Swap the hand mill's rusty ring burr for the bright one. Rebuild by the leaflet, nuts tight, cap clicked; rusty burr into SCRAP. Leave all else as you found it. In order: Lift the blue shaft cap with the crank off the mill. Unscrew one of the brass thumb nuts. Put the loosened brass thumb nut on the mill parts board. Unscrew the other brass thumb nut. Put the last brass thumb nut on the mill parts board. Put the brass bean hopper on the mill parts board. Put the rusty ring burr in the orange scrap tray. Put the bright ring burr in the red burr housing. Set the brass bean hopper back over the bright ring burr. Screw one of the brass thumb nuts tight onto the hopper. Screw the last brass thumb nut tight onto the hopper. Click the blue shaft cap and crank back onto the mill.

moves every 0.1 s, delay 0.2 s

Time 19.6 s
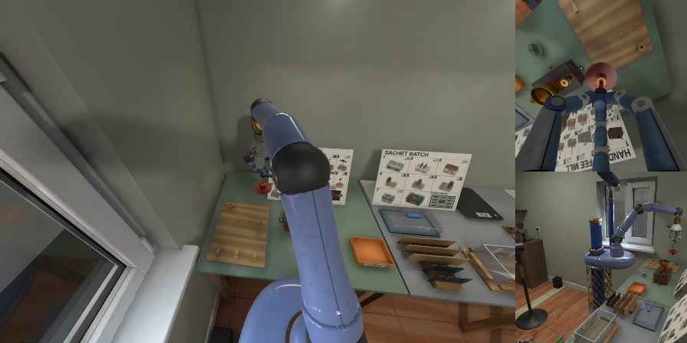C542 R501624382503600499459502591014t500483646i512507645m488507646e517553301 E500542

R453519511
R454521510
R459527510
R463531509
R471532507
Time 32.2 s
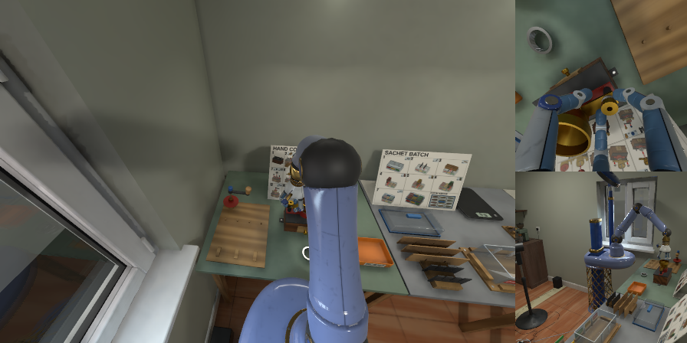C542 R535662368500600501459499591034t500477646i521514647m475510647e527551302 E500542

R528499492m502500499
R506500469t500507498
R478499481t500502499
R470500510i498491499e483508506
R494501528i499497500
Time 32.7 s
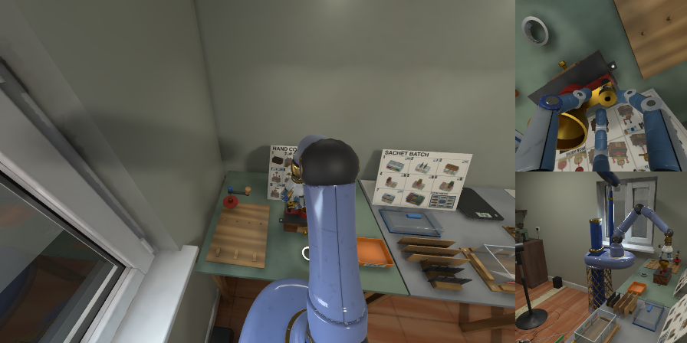C543 R538662368499600500459499591035t500476647i522520647m480512646e529551301 E500542

R523501521t500499500i500499500m507501499
R528499492m502500500
R507500469t500508498
R478499481t500502499
R466499509i497493499
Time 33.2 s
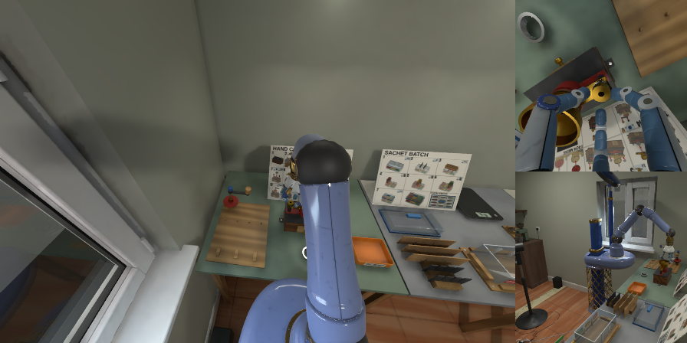C542 R538662372499600500459500591034t500475647i521515647m479512646e527554304 E500542

R473501519t500499500i499498499
R486501508m510502498
Rm503500499
hold
hold
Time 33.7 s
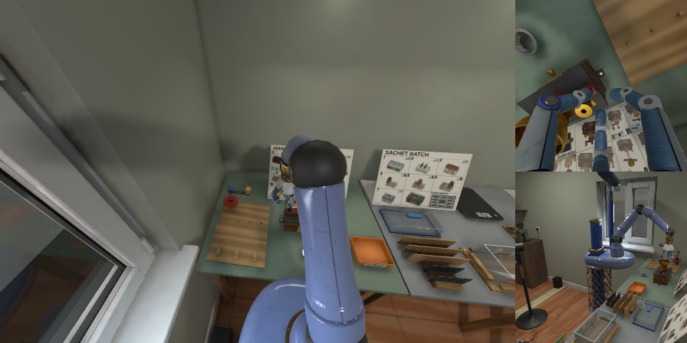C542 R528662371500600500459500591032t500476646i521512646m479512647e524553303 E500542

hold
R522500510
R540500514
R531500492t500502500
R505500468t500507498
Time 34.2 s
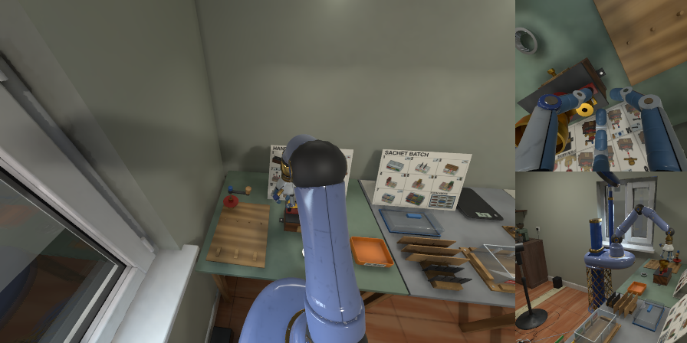C542 R531662373500600500459500591033t500474647i521511646m480512646e526554305 E500542

R478499480t500502500i499498500
R470499512i496494499
R494501529i498498500
R524501520m506500499
R528499492i500501500m502500500
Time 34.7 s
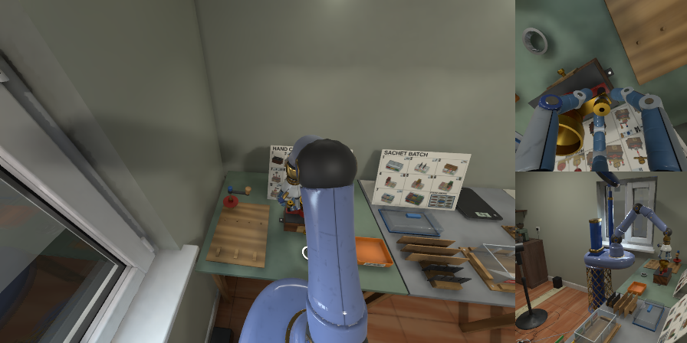C542 R532661370500600500459500591035t500477647i521512646m474512648e526552303 E500542

R505501469t500507498i500501500
R478499481t500502499i500497500
R470499511i497494499e483507507
R494501528t500499500i499498500m504500499
R524501523m506499498
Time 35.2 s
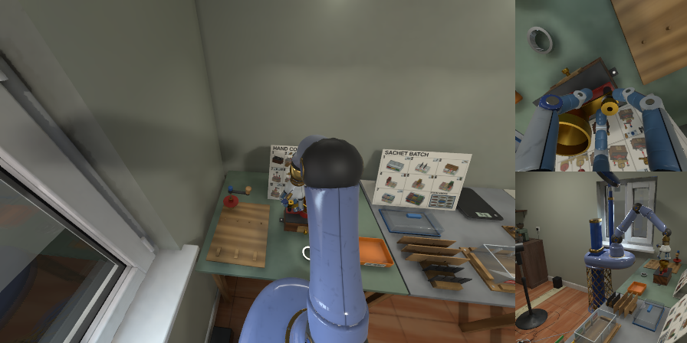C542 R535661368500600501459499591034t500477646i521514647m475512648e528551302 E500542

R523498505m501499499
R499499489t500508498
R489498485t500502499
Rt500501500
hold
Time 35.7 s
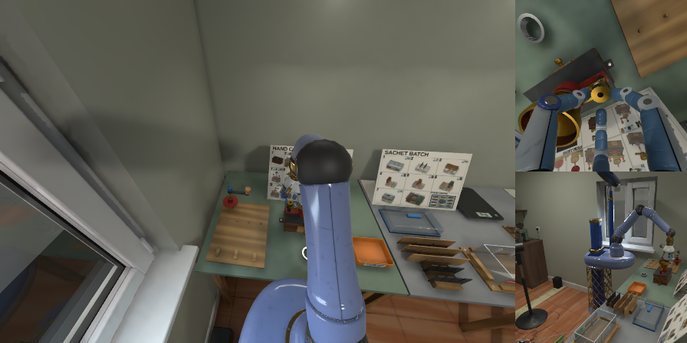C543 R536662372500600500459500591032t500476647i520512647m480512646e527554304 E500542

hold
Rt500502500i497498499m502499500
Rt500505500i495497499m504498500
R500500500t500505500i495497500
Rt500505500i496498500m504498500
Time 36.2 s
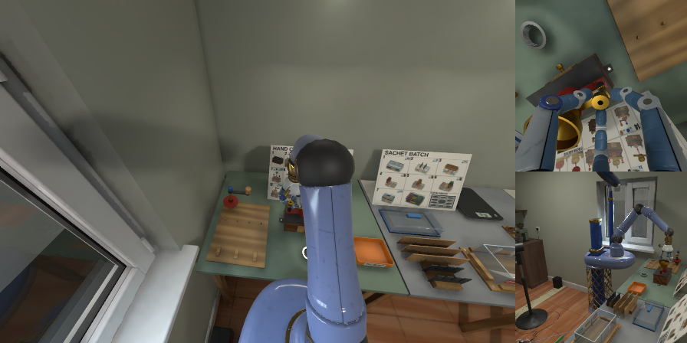C542 R535661371500600500459500591030t500477647i520512647m480512646e527553303 E500542

Rt500499499i501500500m504498500
Rt500499499m504498500
Rt500506498i494496497m504498498
Rt500514495i486492493m511494494
Rt500515494i483491492m513492492
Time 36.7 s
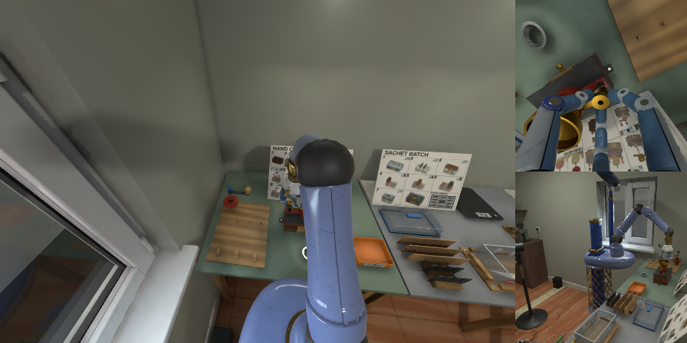C542 R535661371500600500459500591024t500479647i517510647m484509647e527553303 E500542

Ri485491492
hold
Ri486490492
hold
hold
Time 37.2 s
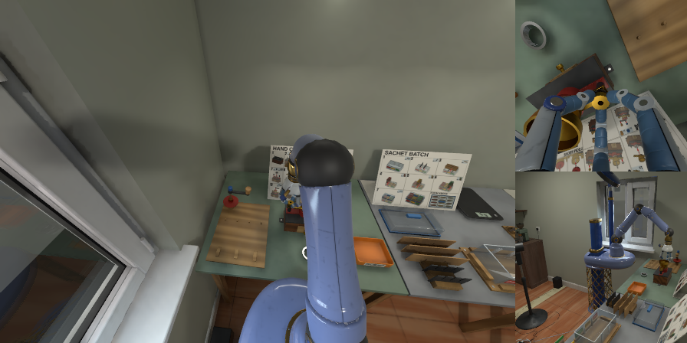C542 R535661371500600500459500591020t500481646i515509646m485509646e527553303 E500542

R500498500
R500497500
hold
R500499500
R500499500
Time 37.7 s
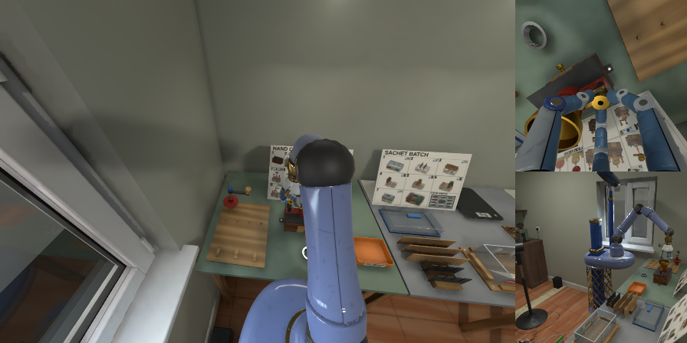C542 R535661371500600500459500591020t500481646i515509646m485509646e527552303 E500542

R500498500
R500497500
R500493500
R498485499
R493481497
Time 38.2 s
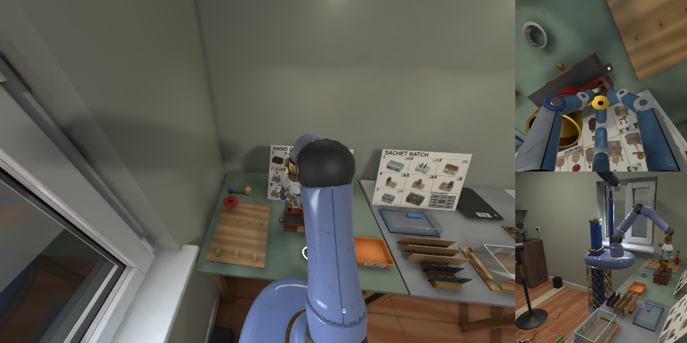C542 R535660371500600500459500591020t500481646i515509646m485509646e527552303 E500542

R479497492i486489492m513491492
R466519488
R460531486
R459533485t500515493i484489490m514490491
R459533485t500517492i482488489m516489490
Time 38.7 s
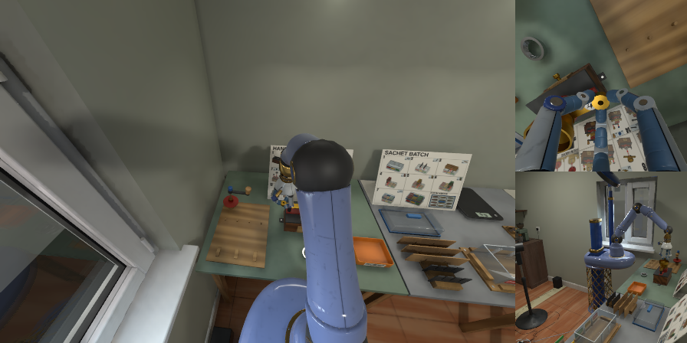C542 R525660367500600500459500591019t500481646i516508646m485509646e524550299 E500542

R459533486t500518491i480487487m518488488
R459533486
R460533485
R462532486m517488489
R465529488
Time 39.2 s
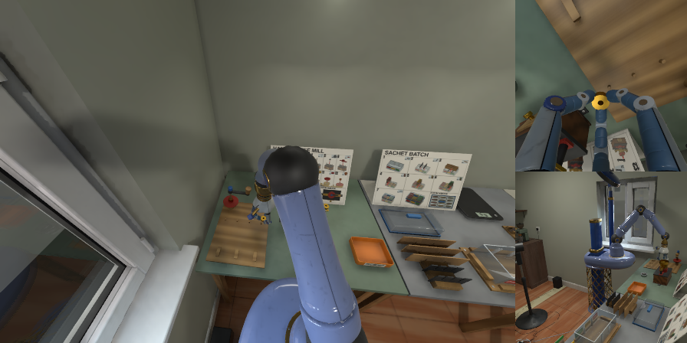C542 R503679359500600500459500591019t500481646i515508646m486508645e513556303 E500542

R474523491
R484517494
R493512497
R498508499
R500504500
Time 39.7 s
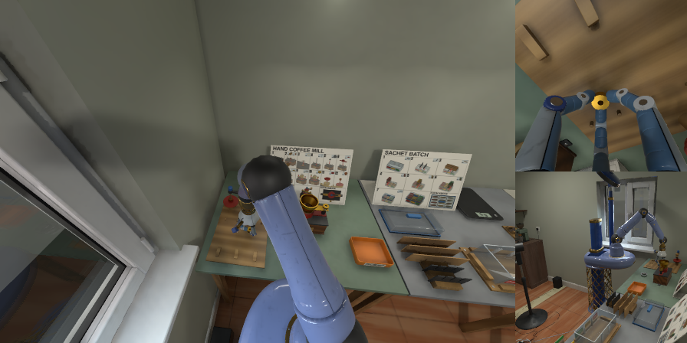C542 R488692354500600500459500591019t500481646i515508646m486508645e503563306 E500542

hold
hold
hold
hold
hold
R501501500
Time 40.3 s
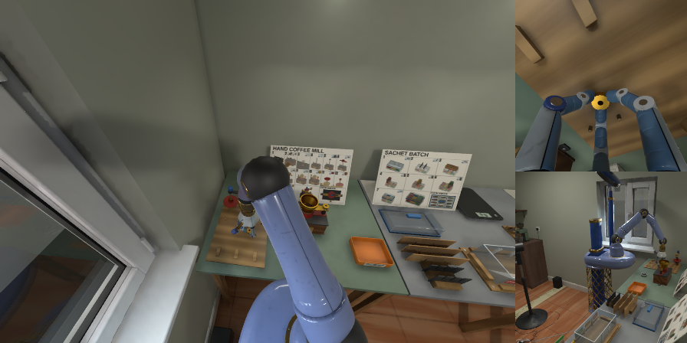C542 R488693354499600500459500591019t500481646i515508646m486508645e502565307 E500542

hold
hold
R500500500t500514494i485489491m513490492
Rt500505498i495496498m504497498
Rt500499500i501500500m499500500
Rt500499500i501501500m499501500
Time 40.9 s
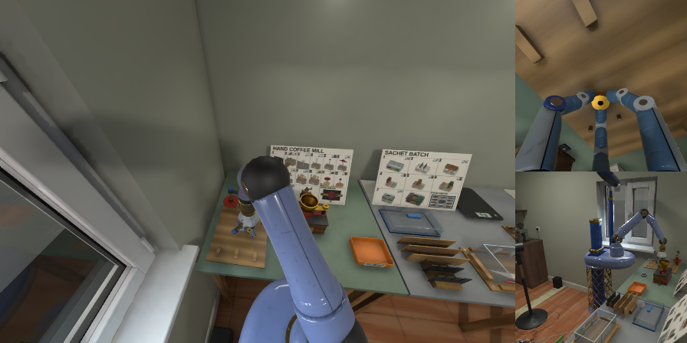C542 R488693354499600500459500591019t500481646i515508646m485508645e503565308 E500542

Rt500498500i501501500m499501500
R500498500t500498500i502501500m499501500
R501490500t500497500m498501500
R503481500500499500500t500498500e501489489
R513472502500495500500i502501500m498501500e509484487
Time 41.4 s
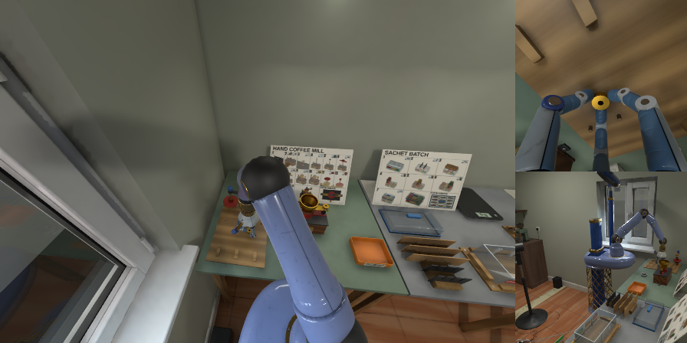C542 R488693354499600500459500591025t500478647i518510646m483510646e503564307 E500542

R524468503500491500500m498501500e520480488
R535467505500488500500i501501500m498501501
R540468506500486500500i501501500
R543469506499485499500
R543469506499485499500
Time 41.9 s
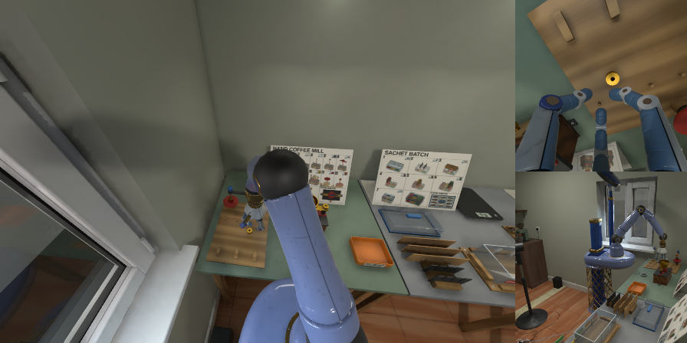C542 R498679356499600501449499586030t500476647i520511646m481511646e510556301 E500542

R543469506500485500500
R543469506500485500500
R543470507499484499500
R543472507499483499500
R543474507500483500500
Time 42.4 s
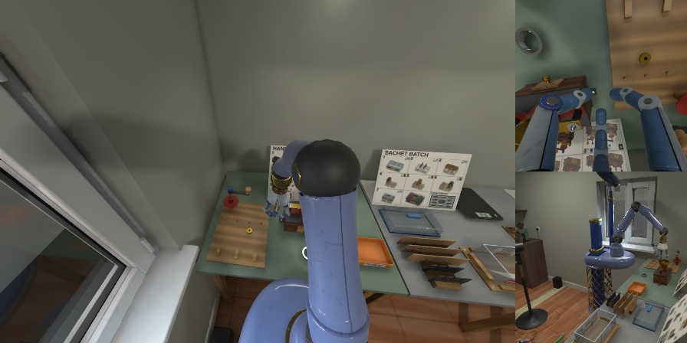C542 R521662359499600501427499568031t500476647i520512646m480512647e525548295 E500542

R543477506500483500500
R544480506500484499500
R545484507500485499500
R548492507500485500500
R550501508500485500500
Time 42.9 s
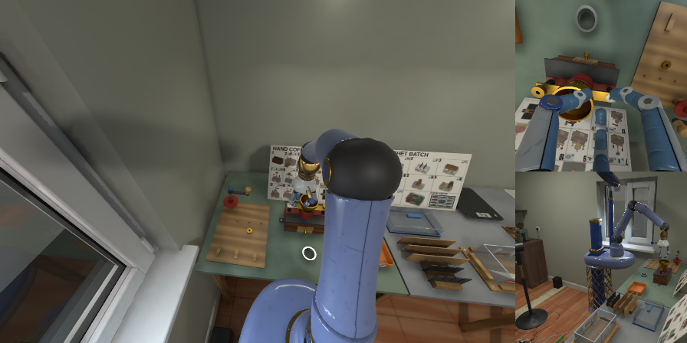C542 R544649362500600500409499542031t500476647i520512646m480512647e535545292 E500542

R549511508500484499500
R545519507500484499500
R531527504500489499500
R516532502500495500500
R505527501
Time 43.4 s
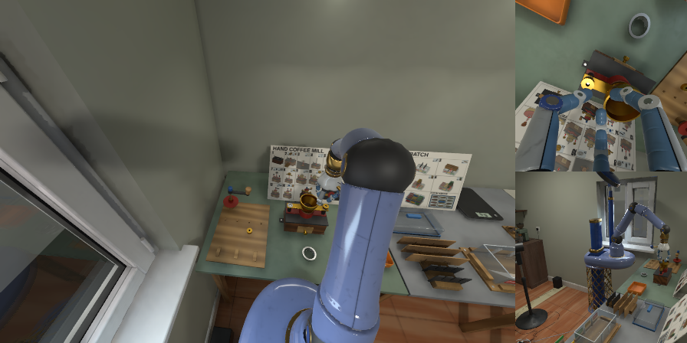C542 R570651366500600500401500515031t500476647i520512646m480512647e546549299 E500542

R501518500501500499500
R500508499e496502503
hold
hold
hold
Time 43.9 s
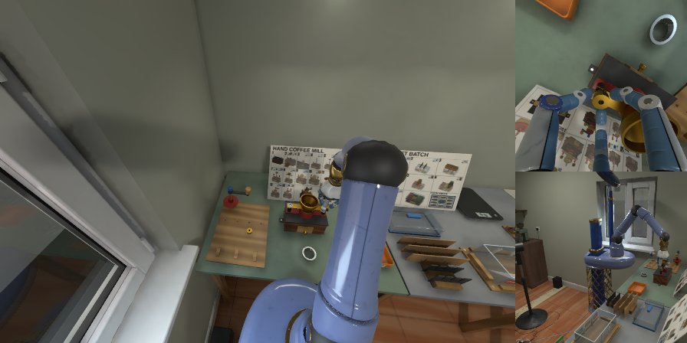C542 R574662367500600500401500510031t500476647i520512646m480512647e548554304 E500542

hold
R494500513
R493501521
R511502504
R528500480
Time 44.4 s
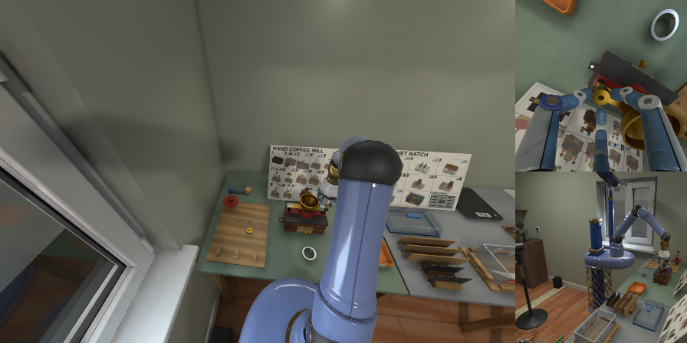C542 R573662370500600500401500510031t500476647i521512646m480512647e548554306 E500542

R507499469
R477499477i500489499
R473500508m503502499
R494500532i499499500m509502498
R521500520m503500499
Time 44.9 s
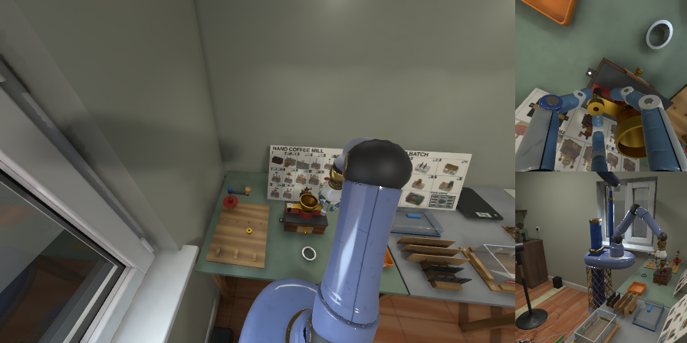C542 R572662363500600500401500510034t500476647i521512647m475511648e548552301 E500542

R530501488t500506498m501500500
R506499471t500501499
R477500478i497492498
R473500509i499497499
R493500531i500499500m508500498
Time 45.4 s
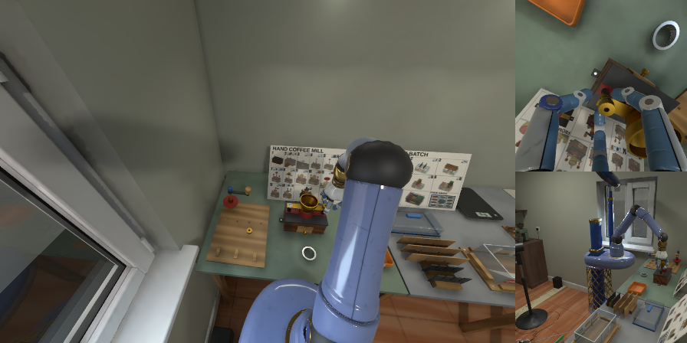C542 R575663364500600501401500511035t500477646i521513647m472509648e549553303 E500542

R520500519m503500499e507512515
R530501488t500506499m501500500
R506498471t500502500
R478500478i498493499
R474500509t500499500i499497499
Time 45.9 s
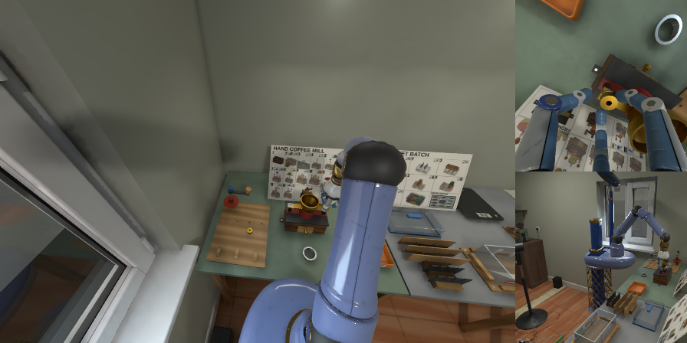C542 R579663366500600500401500511034t500476646i522517648m479512647e550555306 E500542

R494500532m508500498
R520500520t500503499i500499500m503500499
R530501488t500506498
R506498471t500502500m500501500
R477500478i498492499
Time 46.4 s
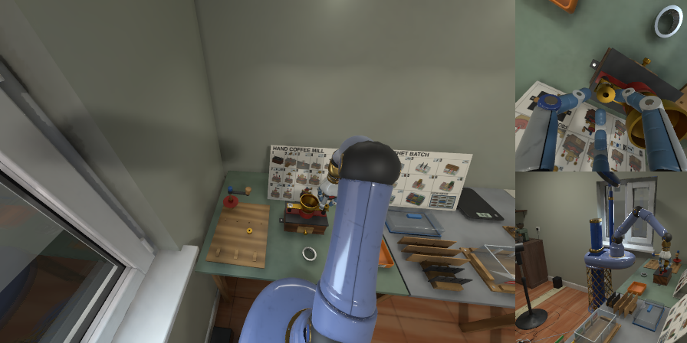C543 R576663369500600499401500510035t500475647i520520647m479511646e549556306 E500542

R474501508i499497499
R494500531m509502499
R520500520
R529501489t500505498m501500500
R506498471t500501499
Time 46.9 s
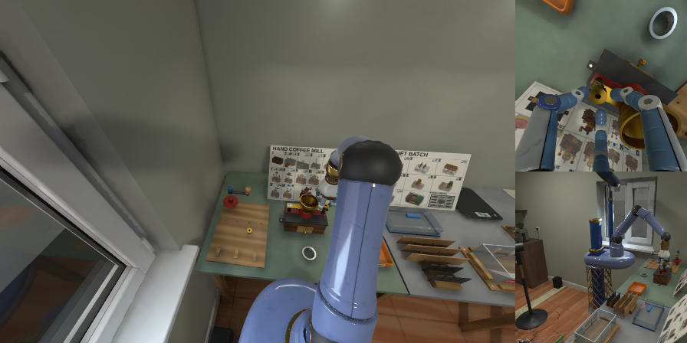C542 R573663371500600500401500510033t500474648i520512646m479512647e548554305 E500542

R478500478i498492499
R474501509i499497500e487501504
R494500532m508500498e496516522
R520500519i500499500m503500499
R530501488m501500500
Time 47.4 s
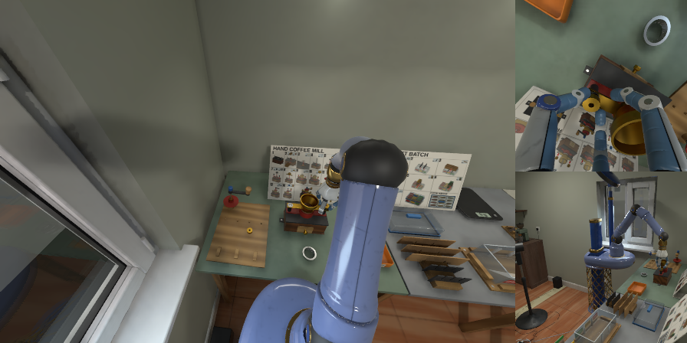C542 R572662367501600500401501511036t500471648i520512647m478512647e548552303 E500542

R506498471t500501500
R477499478i497493499
R474500509i499497499
R495500532i500499500m508500498
R521500520m503500499
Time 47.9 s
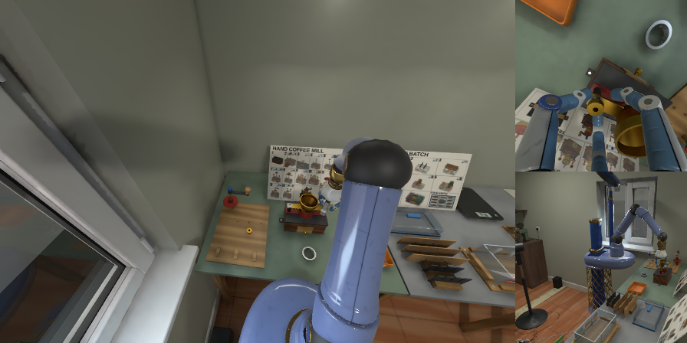C542 R572662363500600500401500510034t500476647i520513647m475511648e548552301 E500542

R529501488t500506498
R506499471t500501500m500501500
R477500478i499490499
R474500509i499497499m504502499
R494500532m509500499
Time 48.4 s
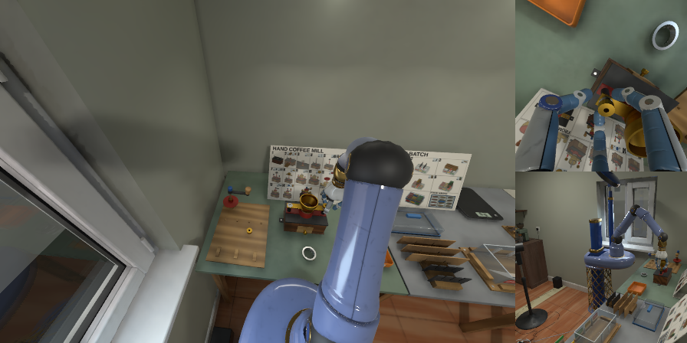C542 R575662364500600501401500511036t500477647i521513647m472509648e549553303 E500542

R521500520m503500500
R529501489t500506498m501500500
R506498471t500502499
R478500478i497493499
R474501509t500499500i499497500e487501505
